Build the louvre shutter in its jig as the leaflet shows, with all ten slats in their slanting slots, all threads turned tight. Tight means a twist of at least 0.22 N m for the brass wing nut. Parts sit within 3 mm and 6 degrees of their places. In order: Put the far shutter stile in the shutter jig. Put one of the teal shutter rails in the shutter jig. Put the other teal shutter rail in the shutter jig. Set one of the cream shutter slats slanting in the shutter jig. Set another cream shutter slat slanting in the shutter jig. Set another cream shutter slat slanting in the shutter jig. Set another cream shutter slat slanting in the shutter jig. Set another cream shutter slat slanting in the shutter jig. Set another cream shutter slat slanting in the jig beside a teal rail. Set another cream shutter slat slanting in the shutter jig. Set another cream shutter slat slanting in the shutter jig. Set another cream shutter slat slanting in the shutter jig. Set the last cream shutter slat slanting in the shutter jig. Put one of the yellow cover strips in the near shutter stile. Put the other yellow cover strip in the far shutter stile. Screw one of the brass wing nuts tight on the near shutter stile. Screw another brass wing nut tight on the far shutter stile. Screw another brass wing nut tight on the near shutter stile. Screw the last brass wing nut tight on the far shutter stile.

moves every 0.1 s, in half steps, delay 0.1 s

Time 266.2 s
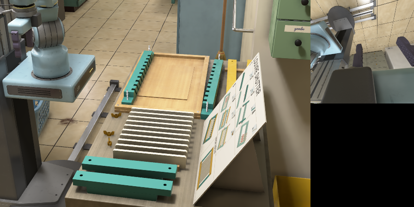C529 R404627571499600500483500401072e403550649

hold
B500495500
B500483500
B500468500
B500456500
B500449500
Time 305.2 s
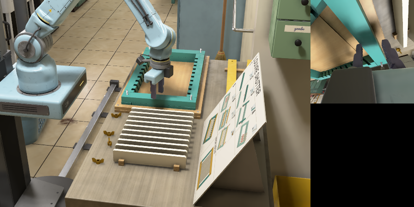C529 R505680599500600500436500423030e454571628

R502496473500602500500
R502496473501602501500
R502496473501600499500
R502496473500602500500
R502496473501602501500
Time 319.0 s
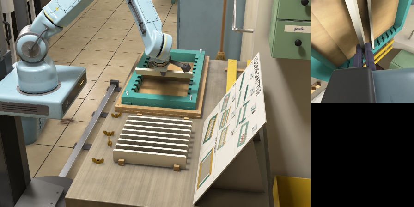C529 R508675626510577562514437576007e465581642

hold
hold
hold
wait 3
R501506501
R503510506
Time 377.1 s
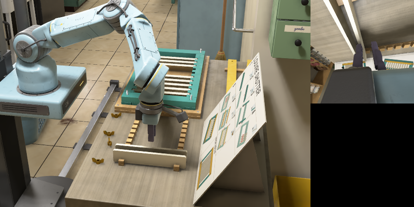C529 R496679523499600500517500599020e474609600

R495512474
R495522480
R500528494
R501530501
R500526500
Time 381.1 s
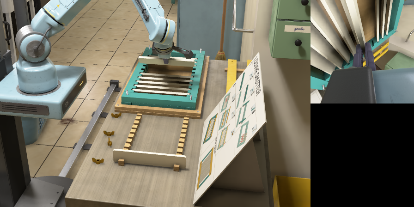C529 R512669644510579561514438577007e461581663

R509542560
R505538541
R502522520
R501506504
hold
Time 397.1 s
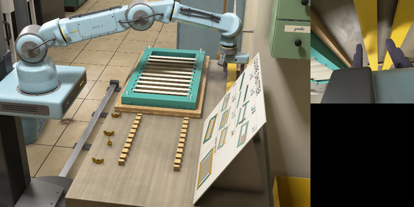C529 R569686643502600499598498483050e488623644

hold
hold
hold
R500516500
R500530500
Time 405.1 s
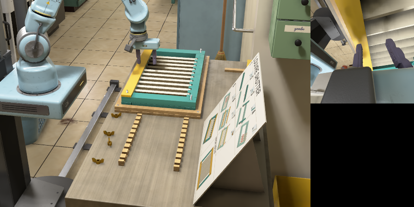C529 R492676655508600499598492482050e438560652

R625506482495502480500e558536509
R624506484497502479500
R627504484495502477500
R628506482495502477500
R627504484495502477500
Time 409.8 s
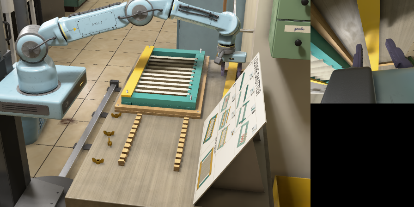C529 R568685646501600500598499478050e487620647

R508526500501502501500
R506534500
R503528500500500500500
R503520500
R504512499
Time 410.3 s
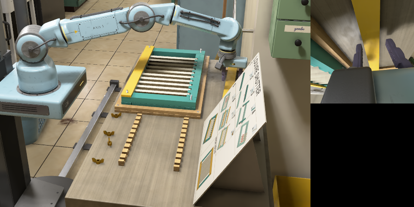C529 R569692646500600500597500477050e488627647

R504504499
hold
hold
R499500501500500500460
R499500501500500500460
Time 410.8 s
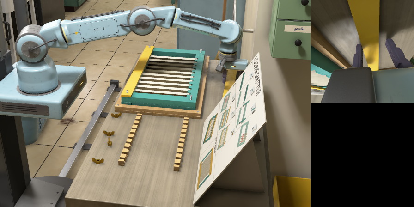C529 R570693646500600500597500477050e489628646

R500500500500500500460
R500500500500500500461
hold
R500500500
hold
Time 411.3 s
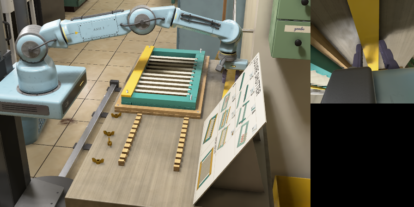C529 R569693646500600500597500477035e489628647

hold
R500480500
R497462500
R482460501
R463472501499498501500
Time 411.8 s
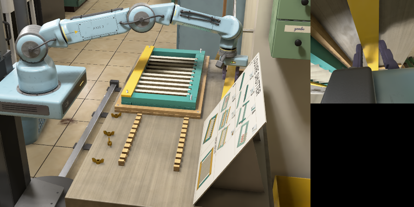C529 R568687646500600500597500477035e487622647

R448474502499496501500
R436470502
R432466503499498499500e455404517
R423462503497496500500e446404518
R408456504499494501500e434400512
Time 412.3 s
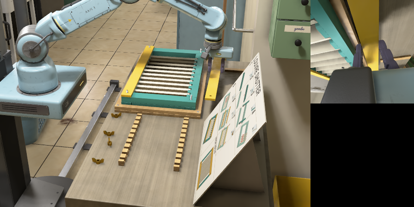C529 R550679647500600498598500480035e475595651

R415466502499496501500
R439490502499498501500
R469506502
hold
hold
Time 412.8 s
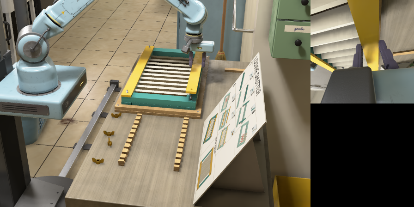C529 R536675647500600498598500482035e466583652

hold
hold
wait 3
R500502500500498500500
R501504499
R501508499
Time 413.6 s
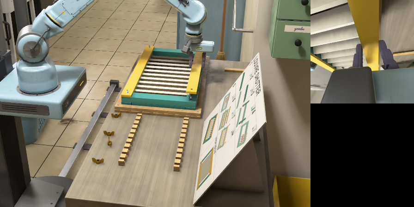C529 R537676647499600498599500483035e466583652

R501510499
R500510500
R500510500
R500510500
R501510499
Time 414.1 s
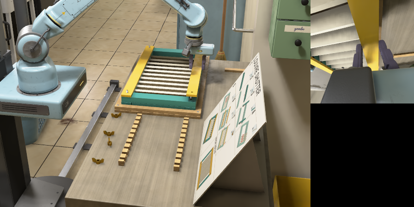C529 R537679647499600498599500483035e467584651

R500510500
R499512501
R500510500503500500500
R500500500500500500500
R499500501500500500500
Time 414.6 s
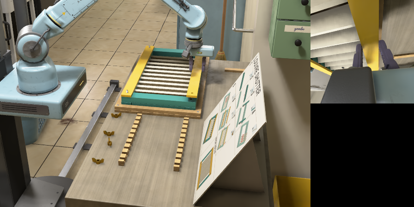C529 R537680647500600498599500483035e468585652

hold
hold
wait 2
R500492500503498500500
R500484500
R501480499504500499500
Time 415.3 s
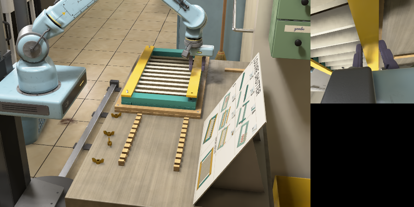C529 R537679647500600499599500484035e467584651

R503480500
R501488499
R500496500
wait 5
R499502499
R499504499
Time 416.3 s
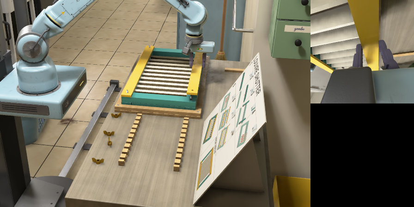C529 R537676647500600500599500484035e466583650

R499508499
R500510500
R500510500
R500508500
R500508500
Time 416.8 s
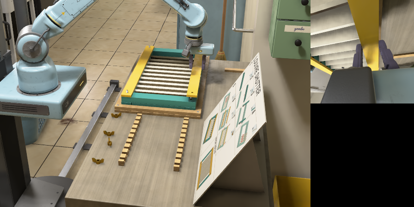C529 R537678647500600500599500484035e467584650

R500508500
R500510500
R500510500503500500500
R501510499506500500500
R500500500500500500500
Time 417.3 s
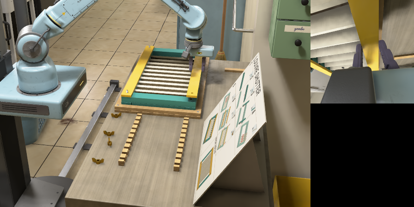C529 R537680647500600500599500484035e468585650

R501500501500500500500
hold
R500500500
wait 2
R501490501503500500500
R501482501506500500500
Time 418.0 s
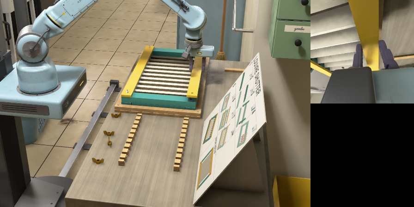C529 R537680647500600501599500484035e467584649

R500480500
R500484500503500500500
R500490500
hold
hold
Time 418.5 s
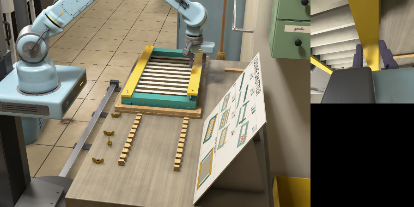C529 R537676647500600504599500484035e466583648

hold
hold
hold
R500498500
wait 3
R500502500
R500508500
R500512503
R500510503
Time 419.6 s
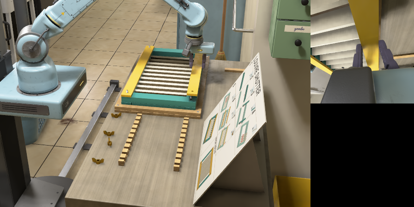C529 R537677647500600504599500484035e467583648

R500508500
R500506500
R499506501
R499506501
R499506501
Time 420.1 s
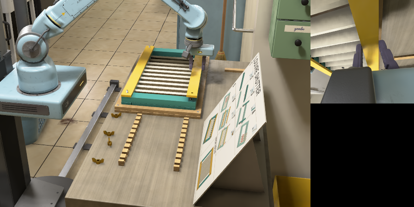C529 R537679647500600503599500484035e467584649

R499510501
R499510501504500499500
R499510501
R499500501500500500500
hold
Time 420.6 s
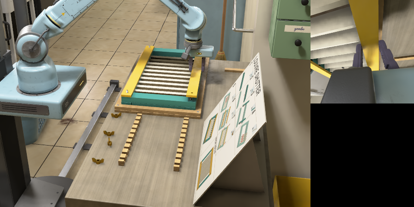C529 R536680647501600504599499484035e467584648

hold
R501500501
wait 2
R501490501503500500500
R501482501
R501478499503500500500
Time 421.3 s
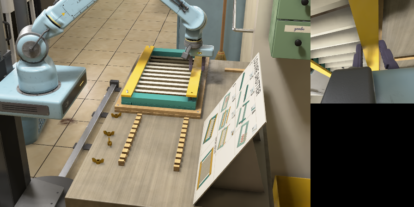C529 R537678648501600505599500484035e467583648

R501482499
R501490499501500499500
R500496500
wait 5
R500502500
R500504500
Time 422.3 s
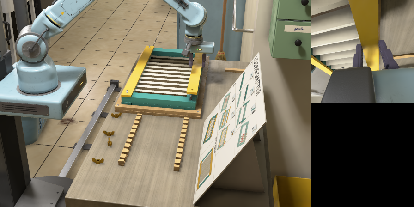C529 R537676647501600506599500484035e466582647

R500508500
R500510500
R500512500
R500510500
R500508500
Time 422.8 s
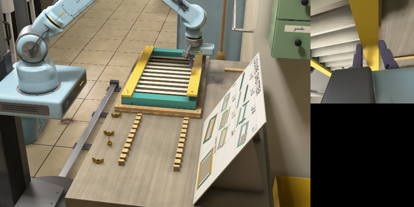C529 R537679647501600506599500484035e467583647

R500508500
R501508501
R499510501503500500500
R499508501506500500500
R497510500506500500500
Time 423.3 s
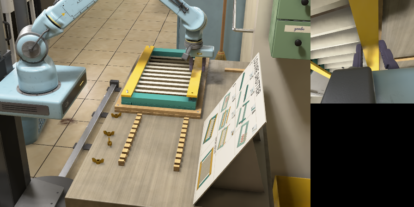C529 R537680647502600506599499484035e467584647

R499500501500500500500
hold
R500500500
hold
hold
hold
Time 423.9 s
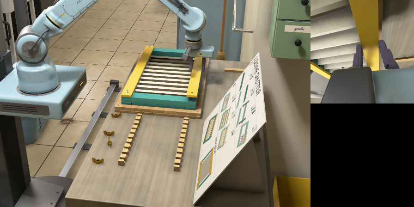C529 R537680648502600507599499484035e467584646

R500492500503500500500
R500482500506500500500
R500478500507500499500
R500482500507500499500
hold
hold
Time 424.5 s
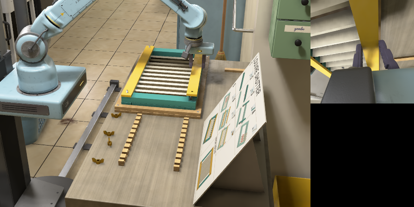C529 R537676648502599512599500484035e466582643

hold
hold
R500498500
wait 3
R500500500501500499500
R501500501504500499500
hold
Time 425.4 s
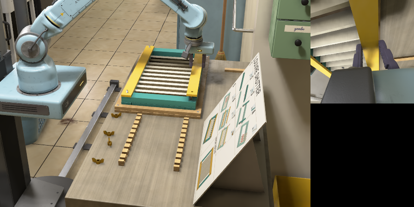C529 R537676648503599513599499484035e466582643

hold
hold
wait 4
R499500499
R500502497
R500506497
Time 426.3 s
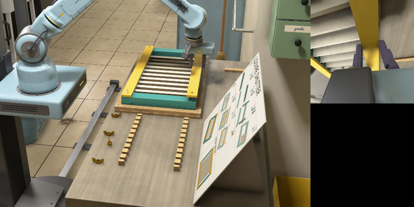C529 R537676647503599514599500484035e466582642

R499510499
R499510501
R499512501
R499512501
R499512501
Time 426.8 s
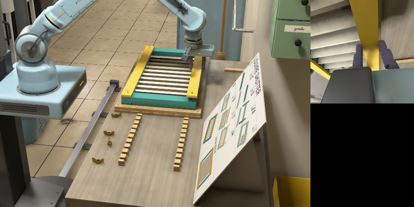C529 R537679647503599513599499484035e467583643

R500510500
R501508501
R500500500500500500500
R501500499
hold
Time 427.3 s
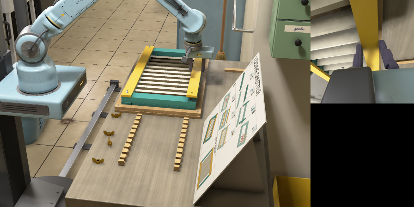C529 R537680647503599513599499484035e467583643

hold
R500500500
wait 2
R500494500499500501500
R500486500
R501480501499500501500
R501480501
R501488501
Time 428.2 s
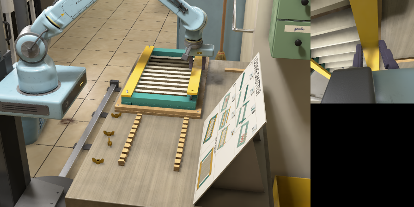C529 R537677647502599512599500484035e466582643

R500494500
hold
hold
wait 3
R497502500
R496504498
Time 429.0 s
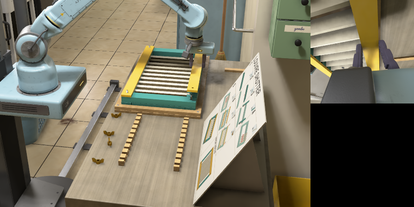C529 R537676647501599512599500484035e466582643

R497506500501500499500
R500506500
R500506500503498500500
R499506499
R499504499503498500500
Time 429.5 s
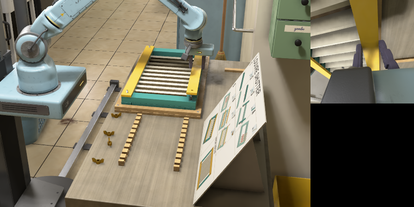C529 R537678647502599514599500484035e466582642

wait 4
R500498500500500500500
hold
R500500500
R500502500503502500500
R500504500
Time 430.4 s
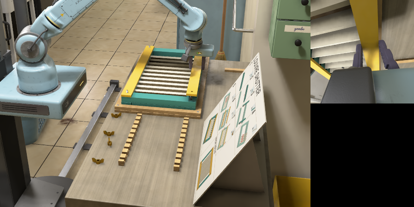C529 R536678647502599515599501483035e467583641

R500506500501500499500
R499506501501500499500
R499506501
R500508500
R501510499
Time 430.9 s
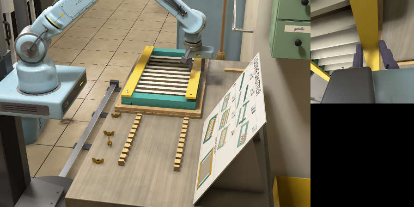C529 R536680647503599516599500483035e467583641

R501508499503500500500
R500508500
R499508499
hold
hold
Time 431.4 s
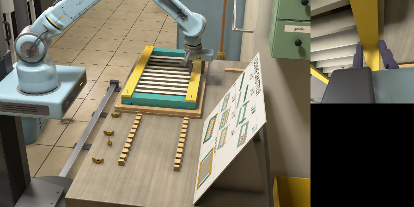C529 R536682647503599517599500483035e468584640

hold
hold
hold
R500502500500500500510
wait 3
R500492500
